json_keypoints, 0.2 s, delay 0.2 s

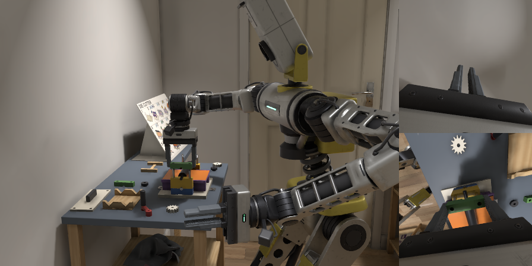R 364 -181 123, -1 -1 -100, 94 -34 0, 75. L 428 369 169, 100 0 0, 0 0 100, 13. Base. Camera 549 1114 511, -19 -96 -21, -98 19 -2
{"right": {"points": [364.9, -180.3, 242.5, 319.4, -164.9, 122.7, 409.0, -197.3, 122.4]}, "left": {"points": [308.2, 368.9, 169.5, 428.2, 369.3, 186.0, 428.2, 369.4, 152.9]}, "base": [0.0, 0.0, 0.000]}

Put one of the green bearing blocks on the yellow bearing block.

{"right": {"points": [365.7, -181.9, 232.2, 325.0, -168.3, 112.3, 405.0, -197.3, 112.1]}, "base": [-0.1, 0.0, 0.000]}
